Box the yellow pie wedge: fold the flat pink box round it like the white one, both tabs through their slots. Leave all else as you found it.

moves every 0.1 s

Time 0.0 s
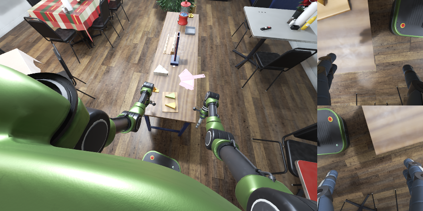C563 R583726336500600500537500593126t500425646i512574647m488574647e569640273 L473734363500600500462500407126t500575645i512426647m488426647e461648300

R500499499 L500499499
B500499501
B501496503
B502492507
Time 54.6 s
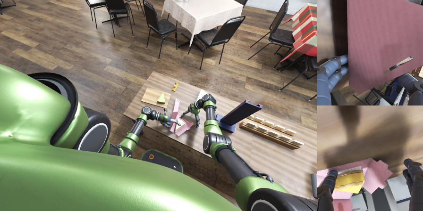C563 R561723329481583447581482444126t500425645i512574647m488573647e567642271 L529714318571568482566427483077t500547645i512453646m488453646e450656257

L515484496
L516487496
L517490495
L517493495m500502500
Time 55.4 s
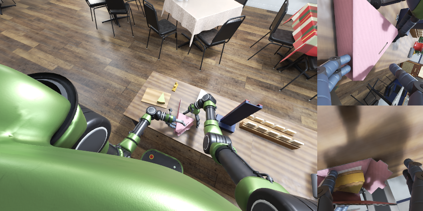C563 R561723329481583447581482444126t500425645i512574647m488573647e567642271 L537709316571568482566427483076t500547645i512453646m488453646e449656257

L479498505i500502501m500502501
R498503499 L470496507i500502500m500501500
R499492500498498496500 L465493509m500499500
R501480501499497496500 L461491510500500501500t500504500i500496500m500495500
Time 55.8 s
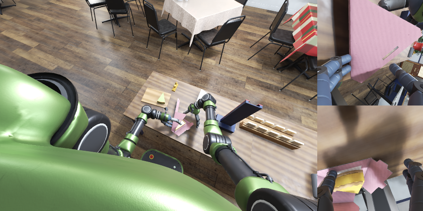C563 R561722329483583446581481444126t500423645i512574647m488573647e566643270 L528708318571568482566427483075t500547645i512455647m488454647e449656254

R506468497504497493500 L460492510501500504500t500513500i500486500m500487500
R512461490511499490500t500501501 L459493509502500508500t500520500i500478500m500480500
R519463478518502487500t500502501 L466496505502500508500t500522500i500476499m500480500
R525466470524505485500 Li500483499
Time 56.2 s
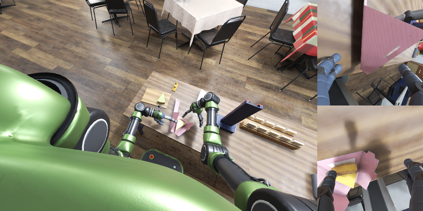C563 R565712326492590457579480442126t500424645i512574647m488573647e564648259 L516706321567573483571431482120t500569646i512431647m488433647e450656251

R524473467526511490500 L486499503501500506500t500509499m500490499
R519480470525517501500t500501500 L487500508502500508500t500504500
R513487475523522511500 L483501513503500510500m500497500
R508492479522524518500 L480502515503500511500
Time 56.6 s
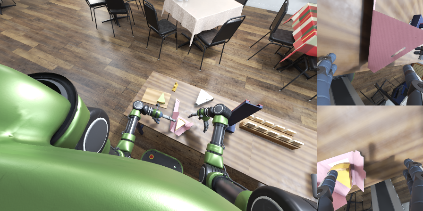C563 R571706318486598484567498426126t500425645i512574647m488573647e560655236 L511706324561578485576438481126t500575645i512426647m488426646e451656252

R505495481521524521500 L480504515503500513500
R503496482521524523500 L481506515503500514500
R502497483521524524500 L482508514504500515500
R501498484521524524500 L483509515504500515500
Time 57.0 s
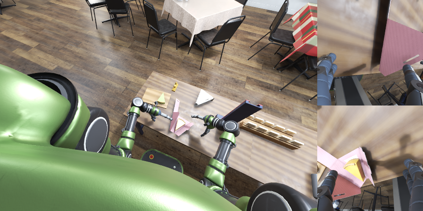C563 R571704314462591513542530414126t500425645i512574647m488573647e554657220 L505709329548587488584450479126t500575646i512426647m488426647e452656255

R500499485521524524500 L487511513504500514500
R500499485521524524500 L493512509503500512500
R499500486521523523500 L497513505503500510500
R498501487521522522500 L500514502503500509500
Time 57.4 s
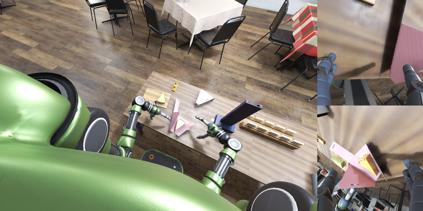C563 R571704311448575540513554417126t500425645i512574647m488573647e545655211 L502712332538592490589461478126t500575646i512426647m488426647e452656257

R493504494518518517500 L502514501502500508500
R484508504513512510500 L503514499502500506500
R477512513508507504500 L504513498501500504500
R472515519505503500500 L504512497501500503500
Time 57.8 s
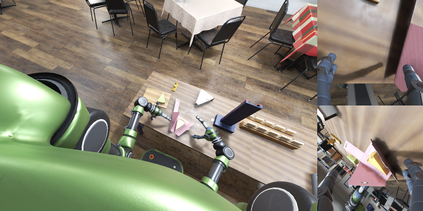C563 R566706312447559561491567427126t500425645i512574647m488573647e540654206 L503717332530595492592469477126t500575646i512426647m488426647e451656257

R472515520503501499500 L504510498
R473514519502499498500 L503506498501500502500
R479511515
hold
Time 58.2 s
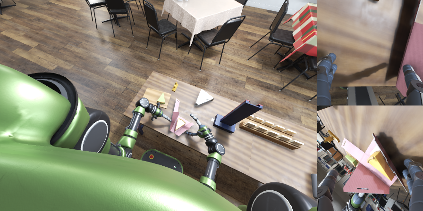C563 R558711318447559561493569428126t500425645i512574647m488573647e544654205 L504719332528596493593471477126t500575646i512426647m488426647e451656257

L500500499500500500500
hold
hold
R499500499
hold
L499499499
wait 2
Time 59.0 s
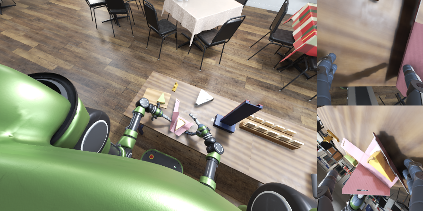C563 R557711318447559561493569428126t500425645i512574647m488573647e544654205 L504719332528596493593471477126t500575646i512426647m488426647e451656257

L500499499
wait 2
R498498503 L501501499
R497498506501500500500 L502502499
R495497509 L503504500
